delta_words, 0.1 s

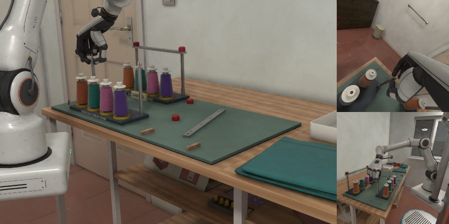R -297 298 1705, 1 100 1, -83 0 56, 4, tips 24 48 155, 26 86 157, 9 62 105, -14 58 93, -30 56 85. Base. Camera 466, -1 28 96, 100 3 0

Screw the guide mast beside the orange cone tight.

R left 1 down 1 away 1 tipnear 1 ccw 23 close 1t500500500i499500499m500499499r500500500l500500499
